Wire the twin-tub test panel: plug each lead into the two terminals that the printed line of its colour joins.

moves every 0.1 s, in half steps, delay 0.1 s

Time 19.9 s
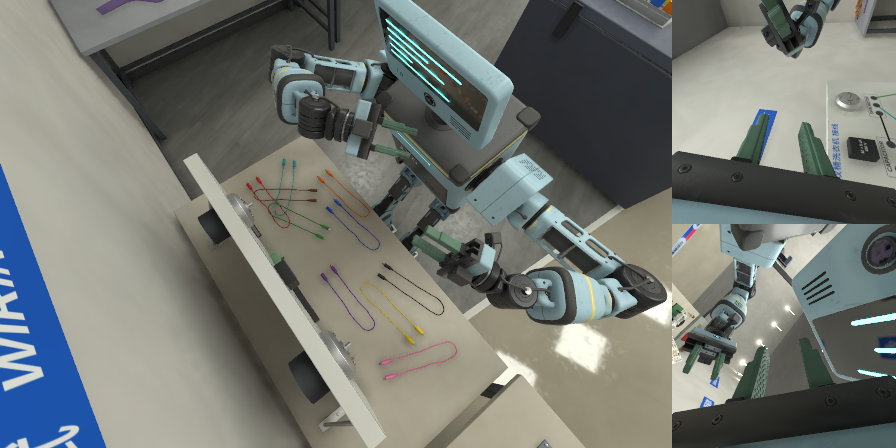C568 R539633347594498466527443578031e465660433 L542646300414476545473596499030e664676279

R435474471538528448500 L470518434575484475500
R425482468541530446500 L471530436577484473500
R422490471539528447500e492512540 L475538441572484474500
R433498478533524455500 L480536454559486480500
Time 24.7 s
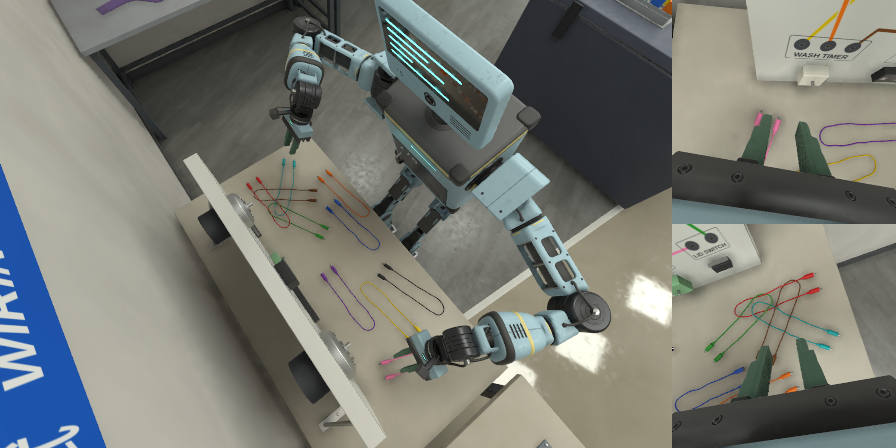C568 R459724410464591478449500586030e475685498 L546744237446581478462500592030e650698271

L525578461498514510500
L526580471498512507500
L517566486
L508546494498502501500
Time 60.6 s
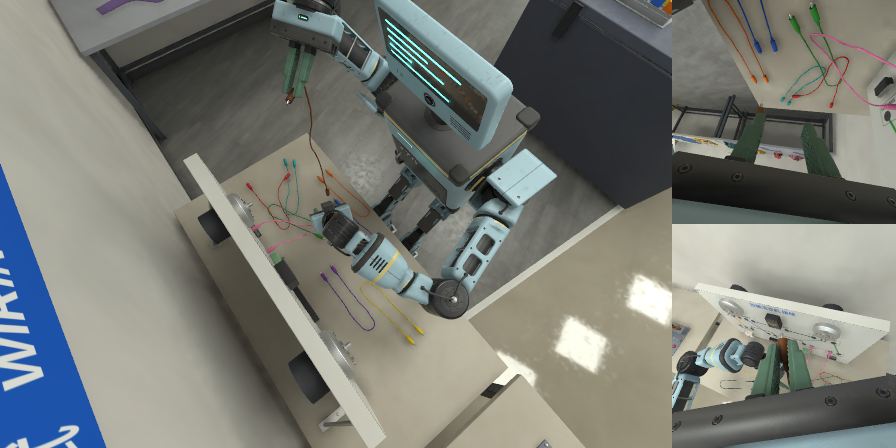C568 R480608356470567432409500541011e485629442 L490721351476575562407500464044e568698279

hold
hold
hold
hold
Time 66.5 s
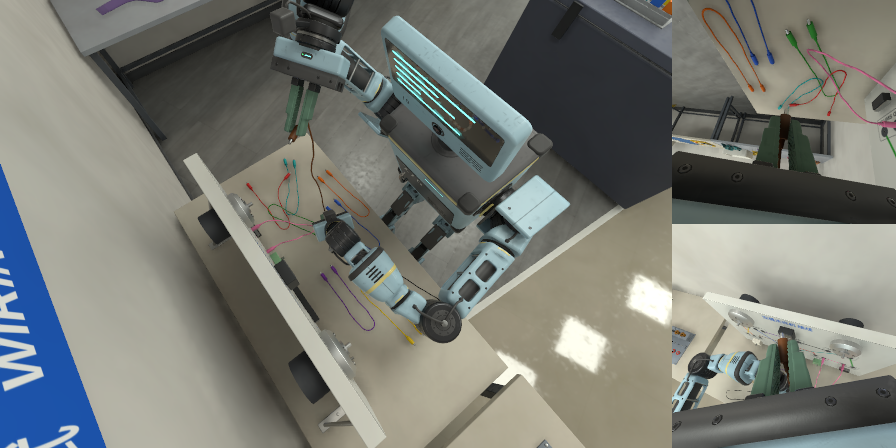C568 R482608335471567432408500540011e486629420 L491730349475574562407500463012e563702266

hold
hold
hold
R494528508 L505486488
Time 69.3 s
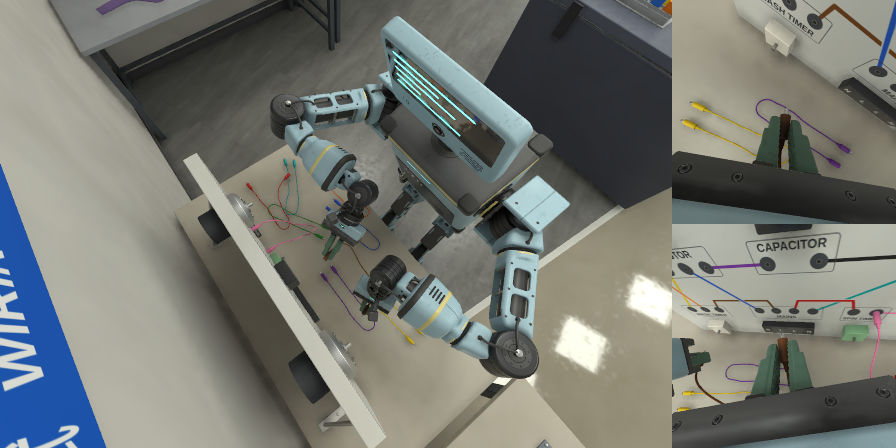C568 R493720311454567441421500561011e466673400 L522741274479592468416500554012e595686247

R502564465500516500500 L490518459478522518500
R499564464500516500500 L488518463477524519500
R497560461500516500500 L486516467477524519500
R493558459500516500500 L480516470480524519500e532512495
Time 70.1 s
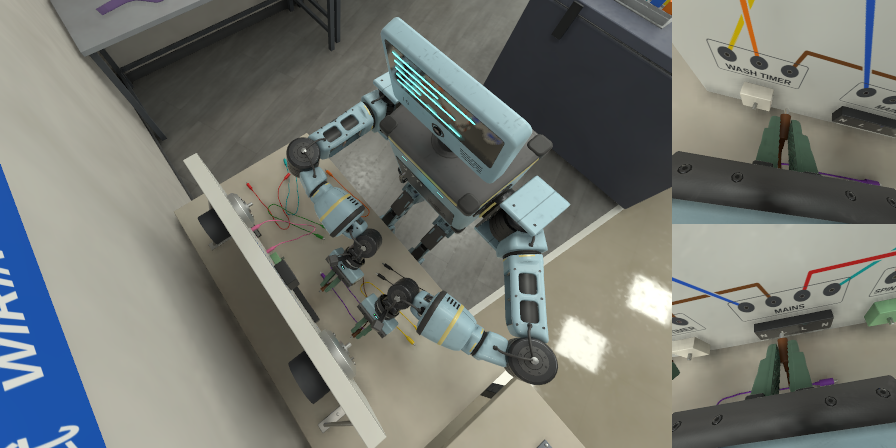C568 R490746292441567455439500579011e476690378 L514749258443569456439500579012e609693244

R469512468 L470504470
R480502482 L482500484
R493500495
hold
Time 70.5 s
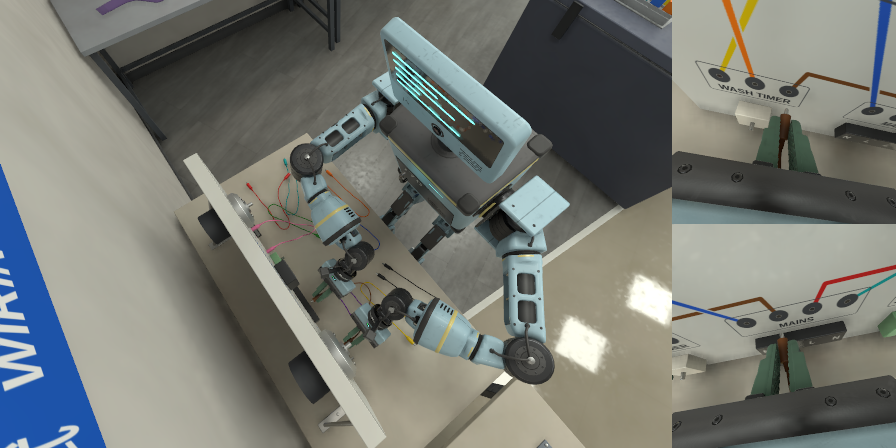C568 R484749286441567456440500580011e479693375 L509750253441567456440500580012e608693244

hold
R498500501500502500500 L487500490502500499500
L474502480505500496500
L475502482
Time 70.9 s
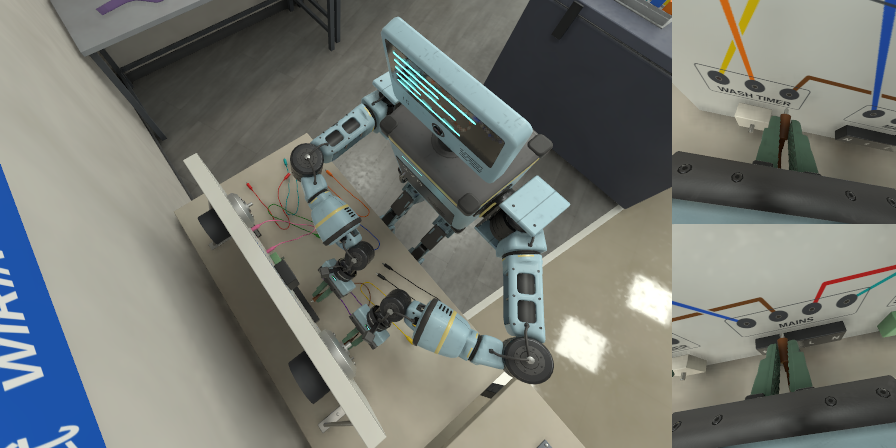C568 R484749286440567456441500580011e479693375 L507750251441568456440500580012e608694244

L483500486
L485500489
L485500489
L485500489
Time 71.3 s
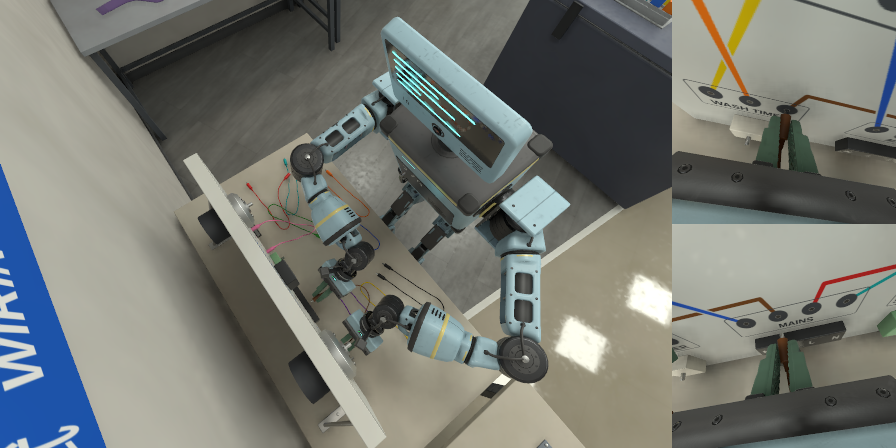C568 R484749286440567456441500580011e479693375 L503750248442569457440499580012e605693244

L481498487
hold
L488500492498500501500
hold
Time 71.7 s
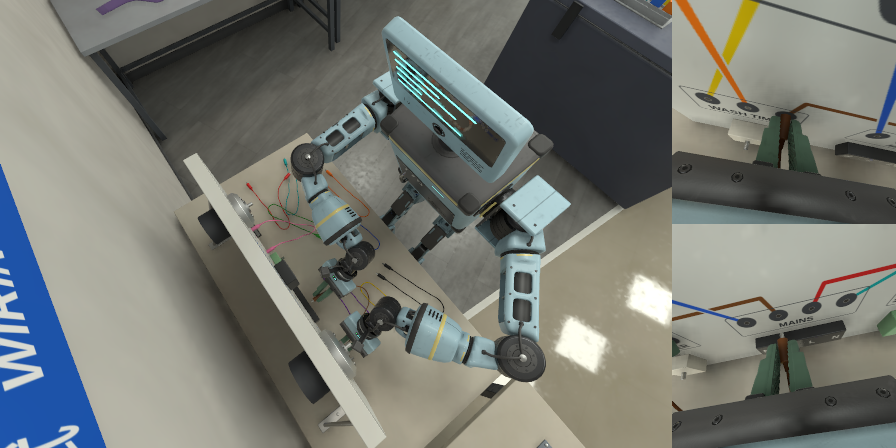C568 R484749286440567456440500580011e479693375 L502750247443570457440500580012e603693245

hold
L497500497e500494500
R499502498 L503500500
L503500503
hold
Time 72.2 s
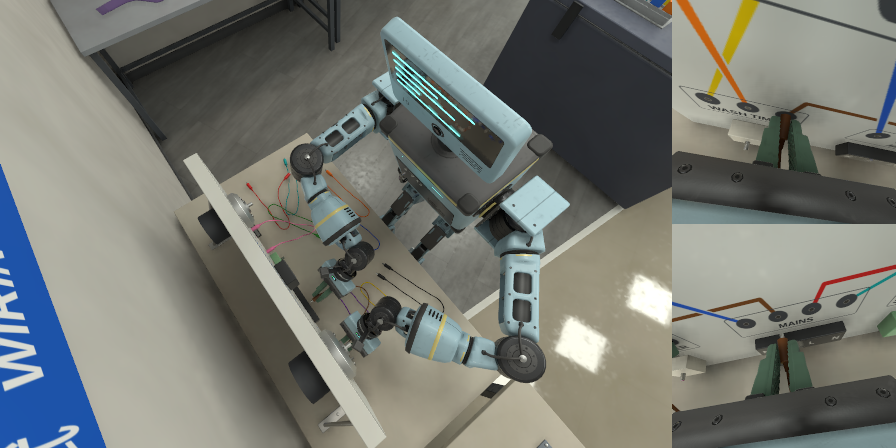C568 R484749286440567456441500580011e479693375 L502750247442569457440500580012e603693244

hold
L503498503500500500518
hold
hold
hold
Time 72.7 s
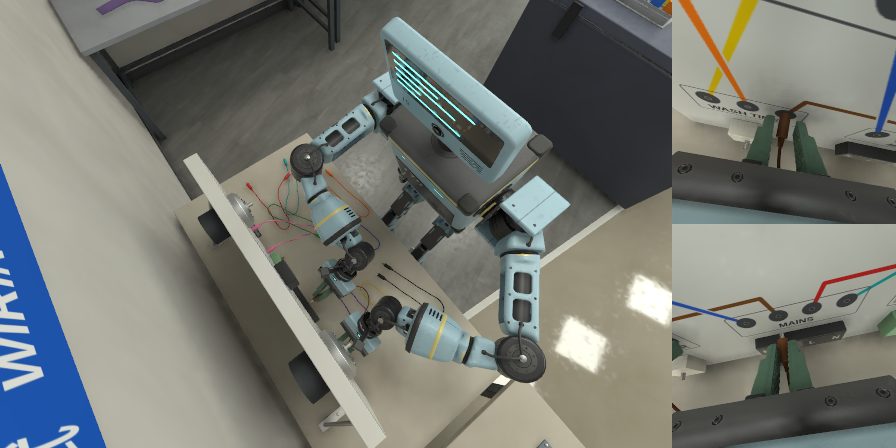C568 R484749286440567456441500580011e479693375 L502750248442569457440500580030e604693244

L508492504
L524476517
L543458527502500499500
L556448534503500495500
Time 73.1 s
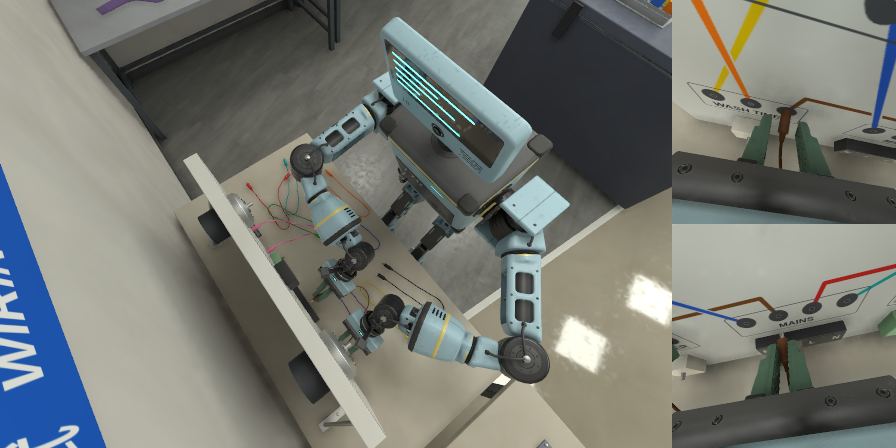C568 R484749286440567456441500580011e479693375 L505748249442569457440500580030e606692244

L566448536506498492500e542466497
R501500502 L573450536507498489500e546464499
L579454533510496487500e550470501
R503500500 L583458532511496485500e549476503
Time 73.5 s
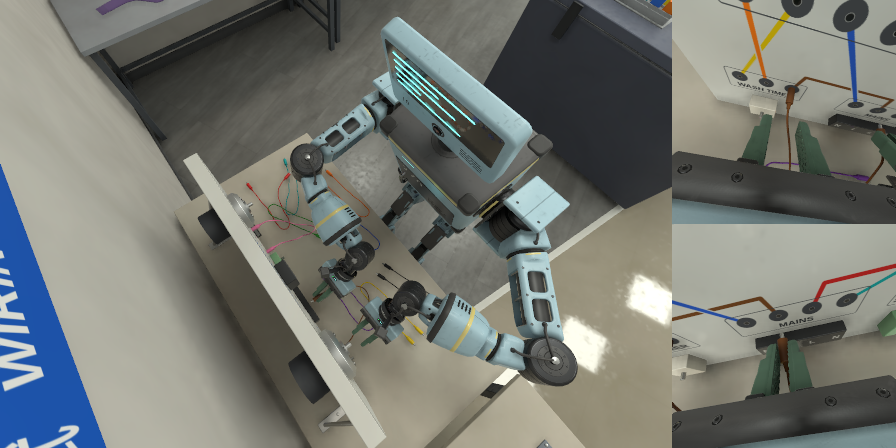C568 R484749286440567456441500580011e479693375 L519736257446573459439500580030e616685243

R503500500 L585464528513496484500e553478505
L587468524515494480500
L589470517516494479500
L587478509518494480500
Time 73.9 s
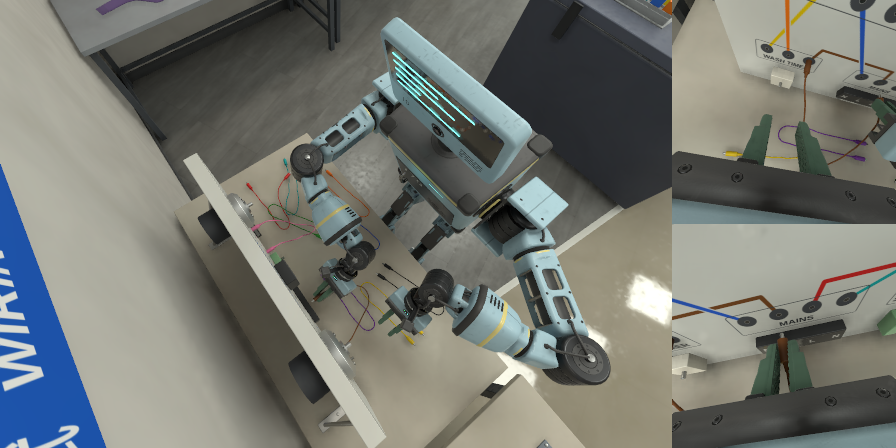C568 R485748286440567456440500580011e479693375 L537728263457583465436500577030e628680244

R499500498 L574486499513494484500
R497500497 L552492491508496491500
R497500497 L530496489503498495500
L512500493502500496500
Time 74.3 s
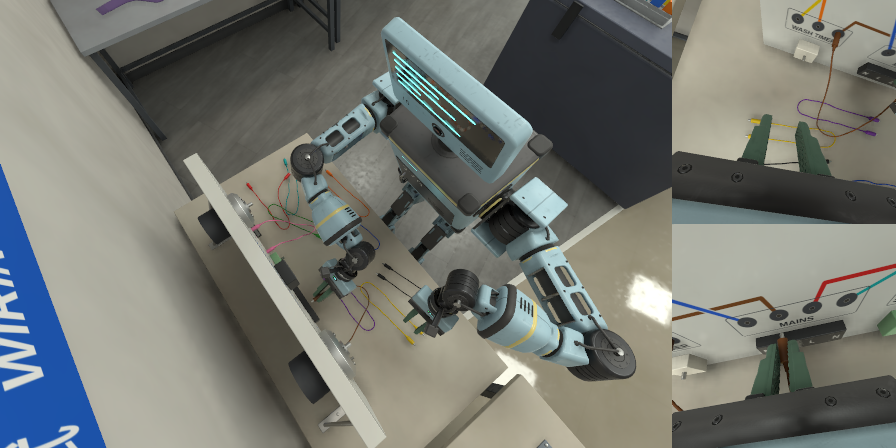C568 R484749286440567456441500580011e479693375 L553724263467590471434499575030e641681246

R499500498
hold
hold
hold
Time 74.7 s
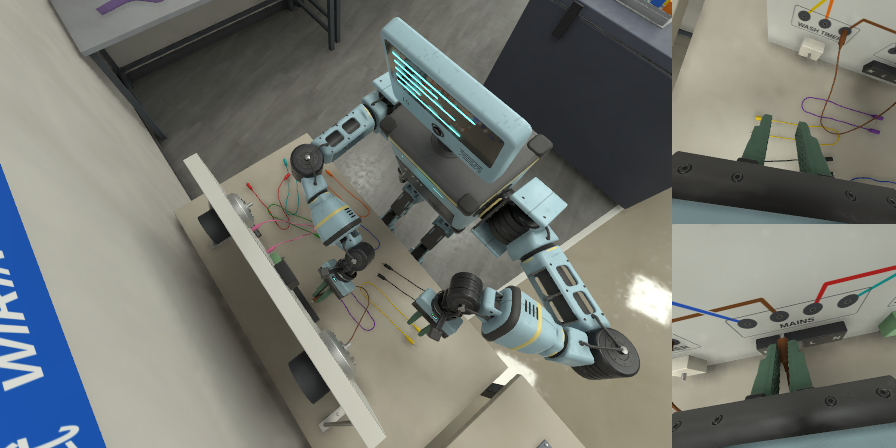C568 R484749286440567456441500580011e479693374 L555724262468591472434500575030e642681247

R485502491
R472504482
R475502482
R483500486
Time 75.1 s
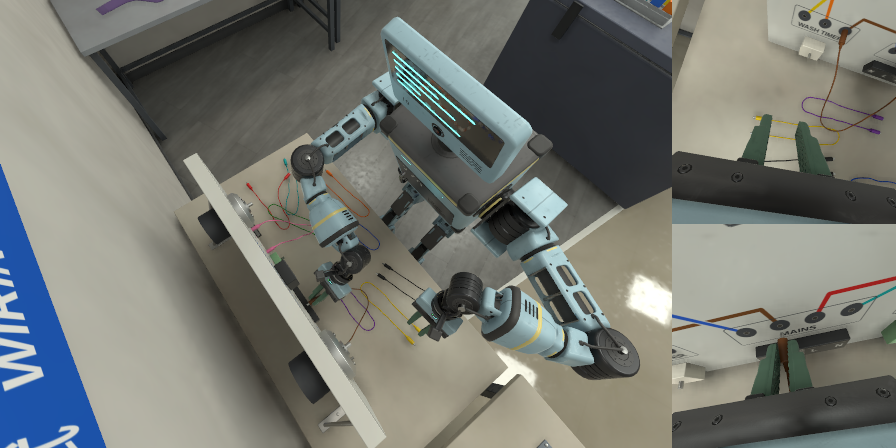C568 R480749283440567456441500580011e479694374 L555724262469591472434500575030e642681247

R485500489
R485500489e503496497
R484500487e503494497
R480500485
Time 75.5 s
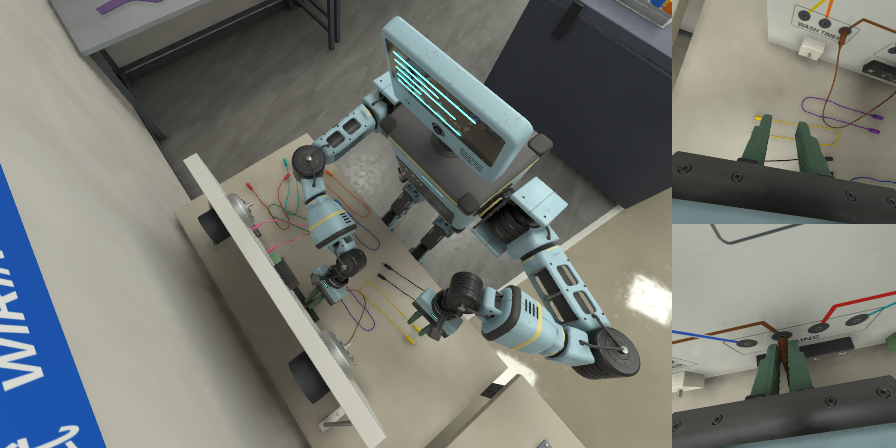C568 R478749282441568457441500581011e480694374 L555724263468591472434500575030e642681247

R481500487
hold
hold
R495500497
R500500500
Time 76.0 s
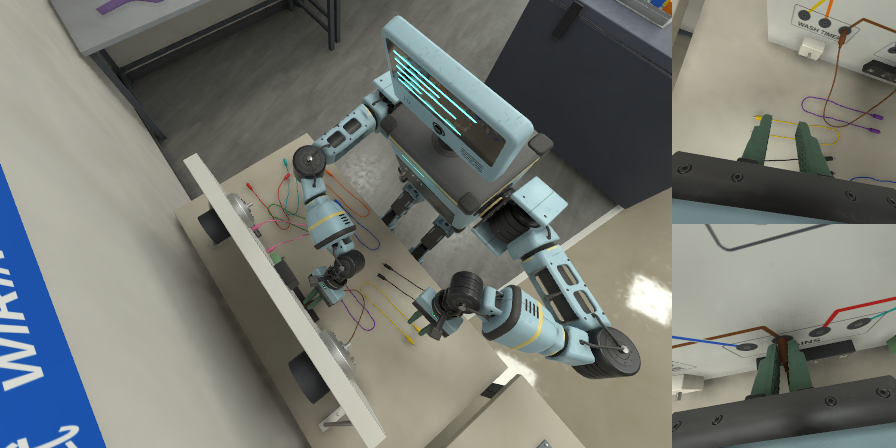C568 R477749281441568457441499580011e480693373 L555724263468591472434500575030e642681247

R503500500
hold
hold
R501498502498500501519
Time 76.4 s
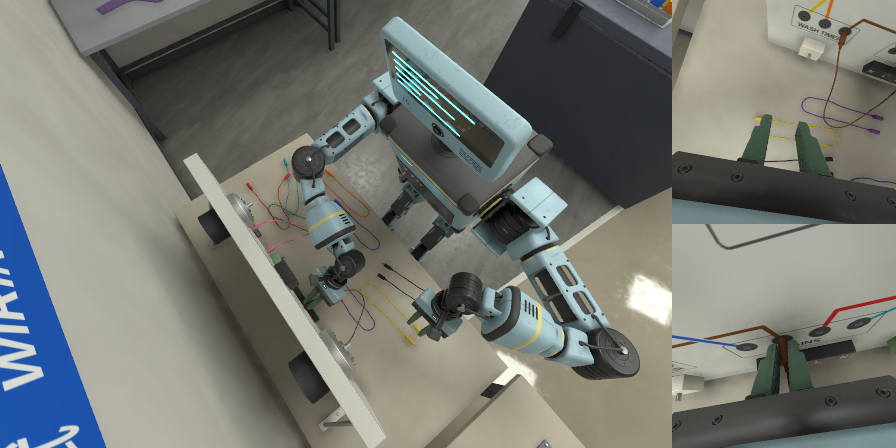C568 R477749281440567456441500581011e480694373 L554724262469591472434500575030e642681247

hold
hold
R500500500
R508490509
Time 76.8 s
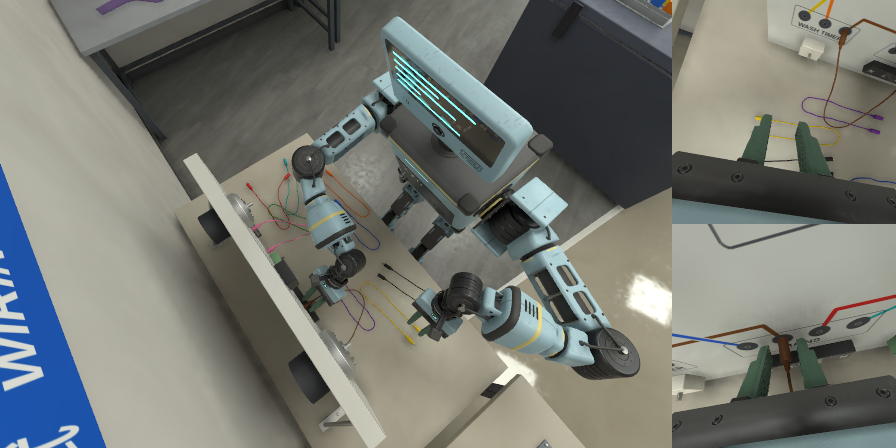C568 R477749281440567456441500581030e480694374 L555724262468591472434500575030e642681247

R523472528 L500500500
R527456552502500499500e478466526
R527450577503500495500e466458546
R518452594506502492500e460462559
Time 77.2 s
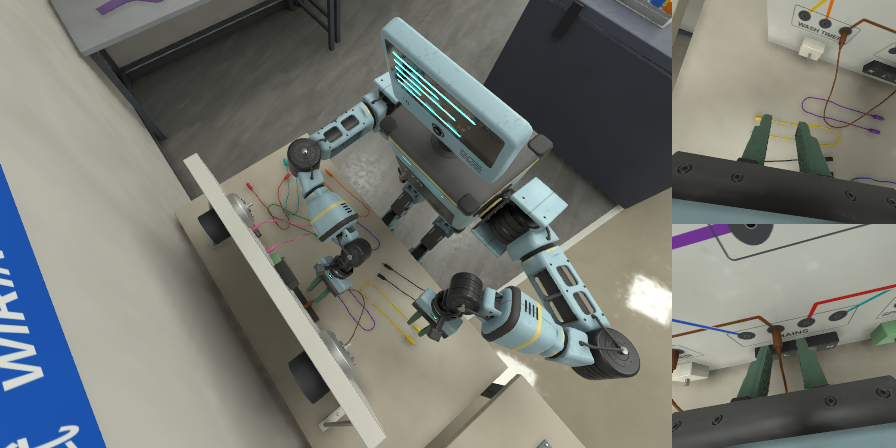C568 R482742289441567456440500580030e477690377 L555724262468591472434500575030e642681247

R507458603508504491500e457468571
R498466608510504490500e460474577
R491468609508504488500e462474586
R488478611508504488500e464480594
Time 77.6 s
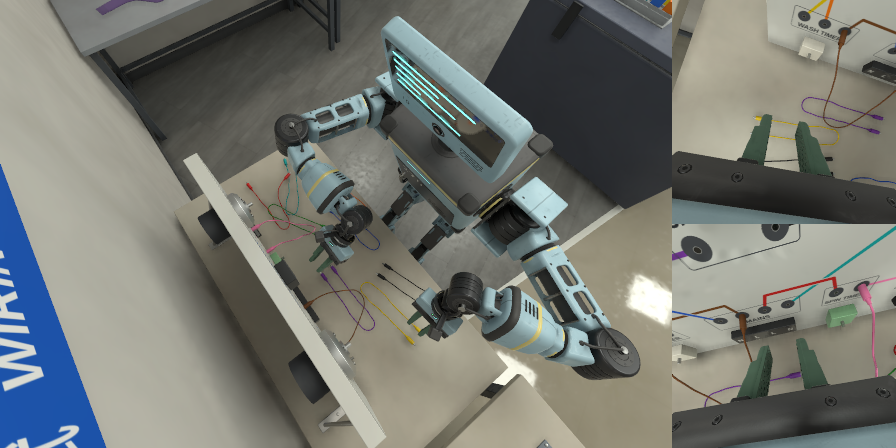C568 R483733312445574461442500581030e468682392 L555724262468591472434500575030e642681247

R482478610510504490500e469480601
R478480609510502490500
R473484610508504488500
R472486611510504487500
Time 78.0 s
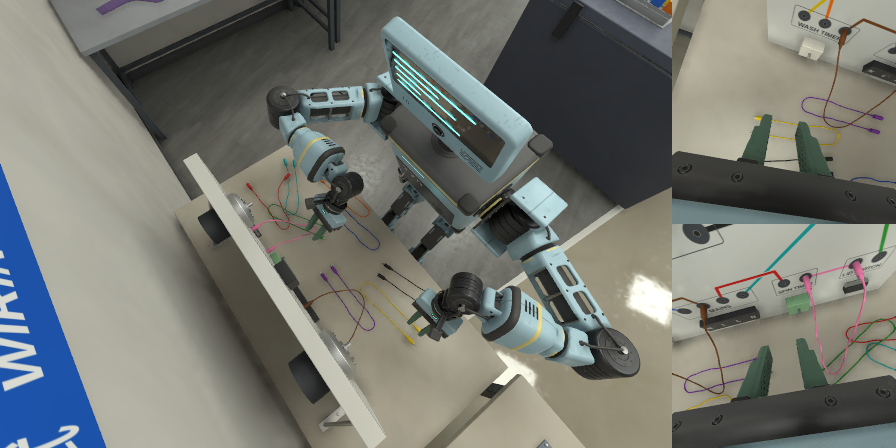C568 R480728336451580466443500582030e462679413 L555724262468591472434500575030e642681247

R471486609510504487500e501492621
R469488608508504488500e510494626
R467492608508504488500e520506628
R465492606508502488500e531512627
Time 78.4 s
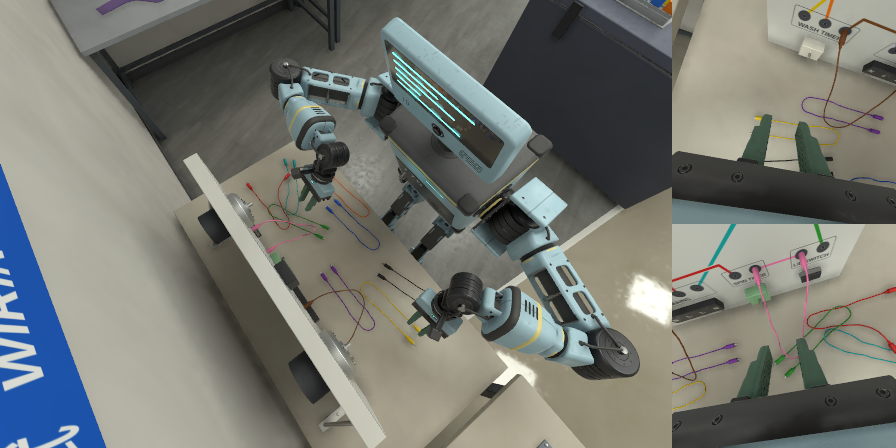C568 R473725360458586472446501584030e462678441 L555724262468591472434500575030e642681247

R464494602508502488500e541510616
R469496585508504491500
R475496562
R482498535502500499500
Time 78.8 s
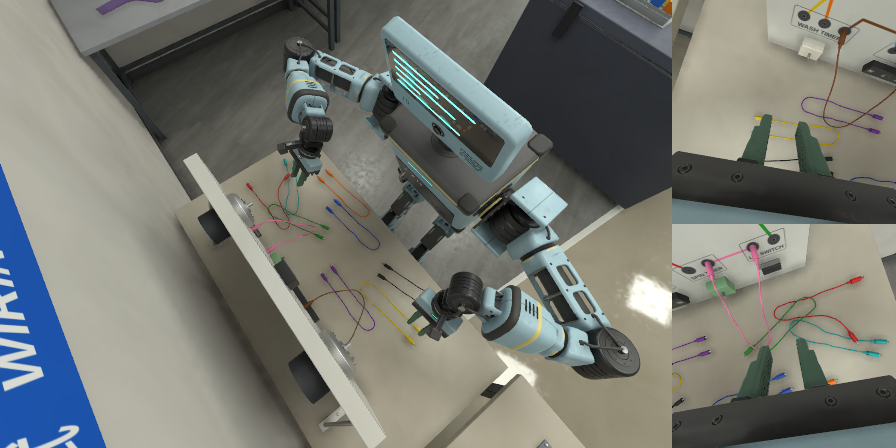C568 R466724380464590477448500585030e470680466 L555724262468591472434500575030e642681247

hold
hold
hold
hold
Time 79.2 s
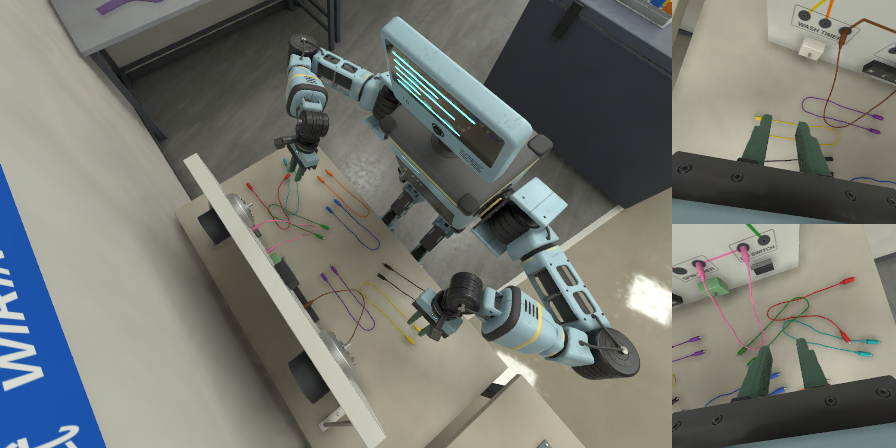C568 R465724383464591477447500585030e473682471 L555724262469591472434500575030e642681247

hold
B500503500
B500508500
R502500499 B500514500
B500520500
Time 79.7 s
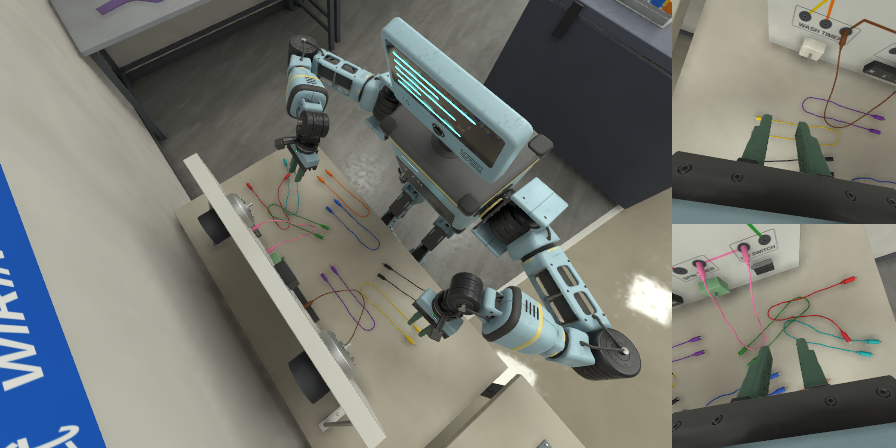C568 R465724382464591477447500585030e473682470 L555724262469591472434500575030e643681246

B501525500
B501529500
B501532500
B501534500
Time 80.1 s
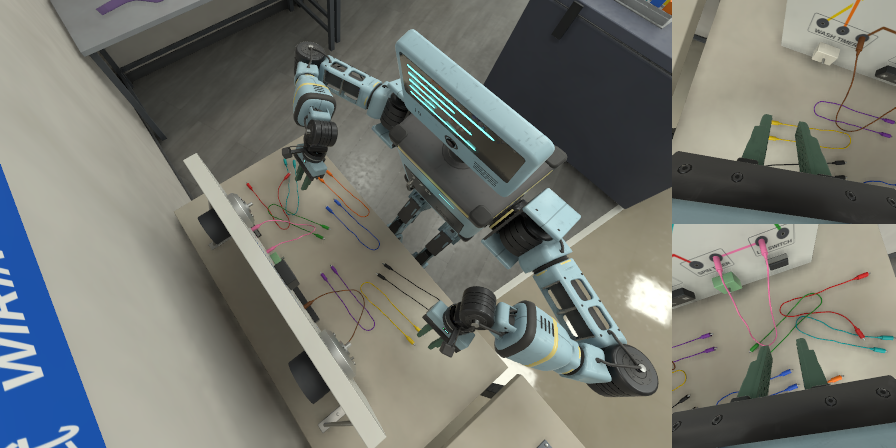C568 R471724374464591477447500585030e480682462 L561724253469591472434500575030e649681237

B500535500
B500535500
B501534500
B501531500
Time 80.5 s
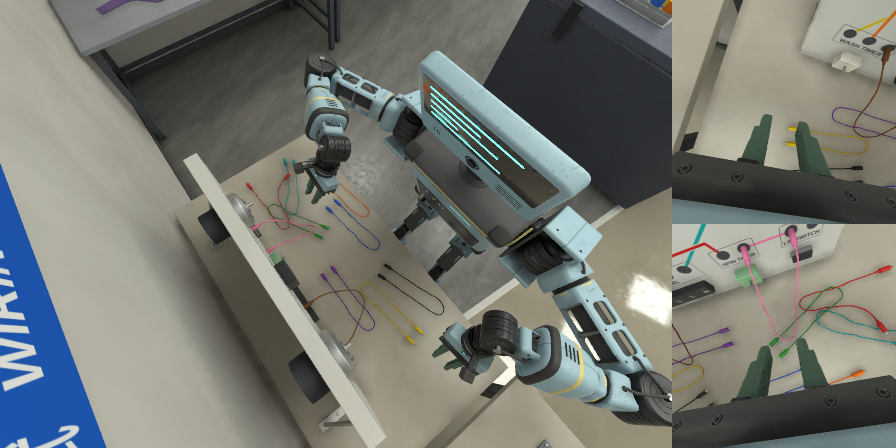C568 R481724361464591477447500585030e489682449 L571724240469591472434500575030e658681225

B501528500
B500524500
B500520500
B500515500
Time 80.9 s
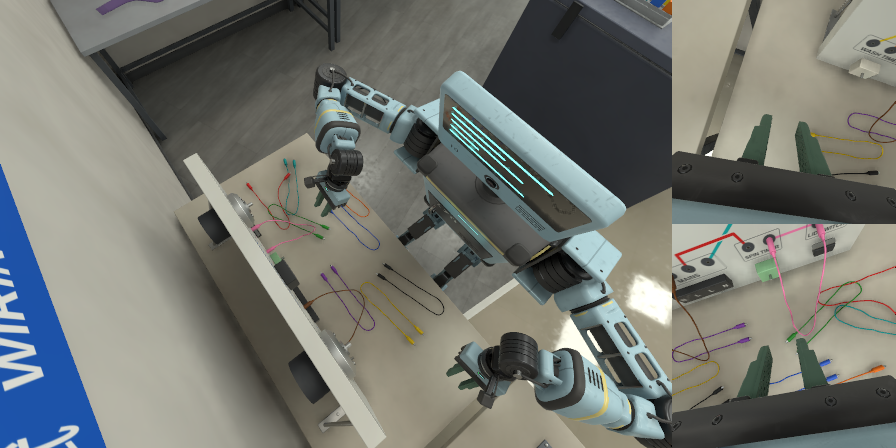C568 R488724350464591478447500585030e496682439 L578724229468591472434500575030e665681214

B500509500
hold
hold
hold
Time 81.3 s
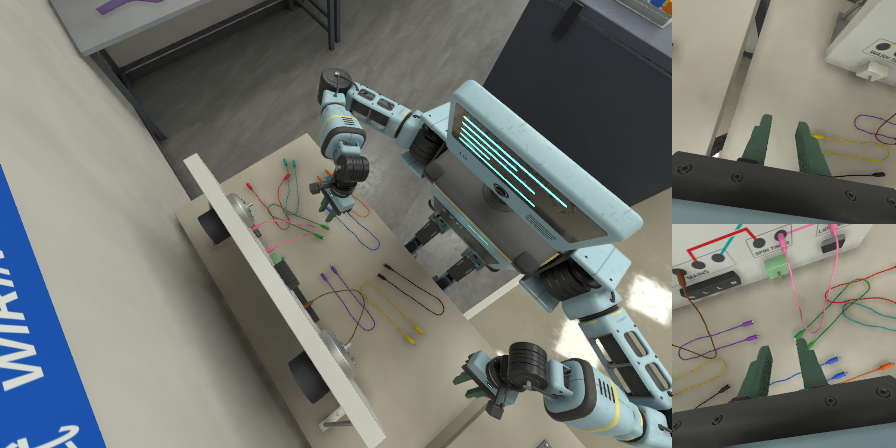C568 R491724347464591478447500585030e499682435 L581724226468591472434500575030e668681211

hold
hold
L489498515498510501500
L476496530497522503500
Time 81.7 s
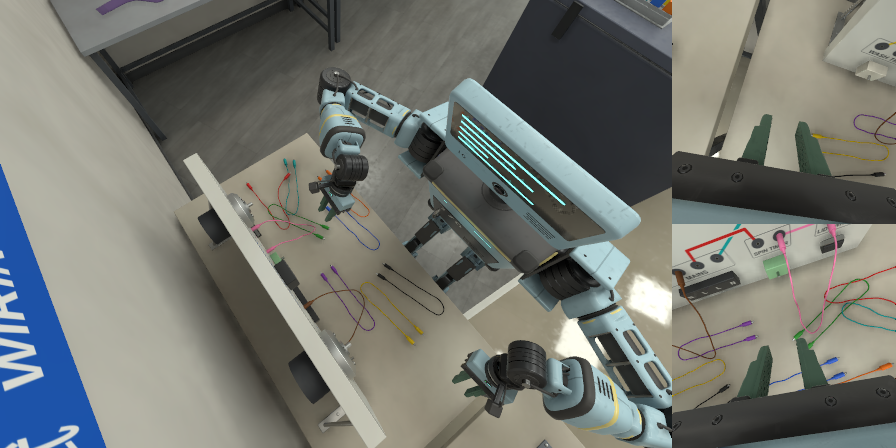C568 R490724347464591477447500585030e499682435 L580724226469591472434500575030e668681211

L464500538497536505500
L455504542498548507500
L453508546498552507500
L454510551496550508500
